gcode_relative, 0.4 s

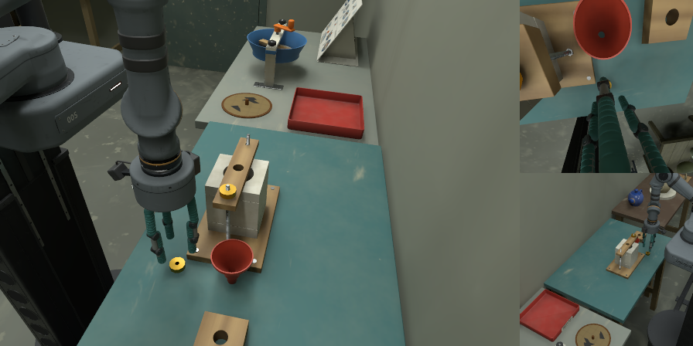R 353 -71 74, 0 0 -100, 67 -74 0, 52. Base. Camera 612 -463 628, -19 75 -63, 96 28 5

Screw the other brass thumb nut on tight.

G91 G1 X-0.6 Y0.0 Z-10.6 A0.2 B0.1 C2.3 S52.3
